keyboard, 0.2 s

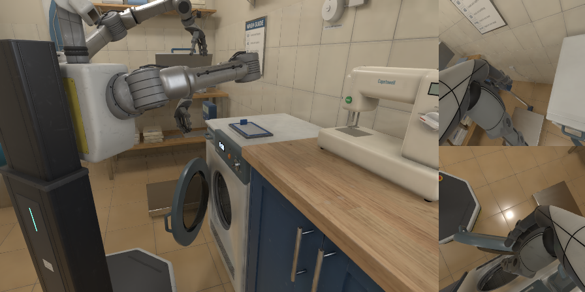R -157 332 1116, 37 81 -45, -65 57 50, 20, tips 16 33 135, 25 69 135, 7 69 135, -11 69 132. L -106 -12 1333, 0 100 0, -45 0 -89, 104, tips 9 10 133, 25 -112 135, 6 -113 135, -11 -113 131. Camera 1211, 0 35 94, 100 0 0

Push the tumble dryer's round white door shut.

R> a37 f15 s13 k6 q5 l3
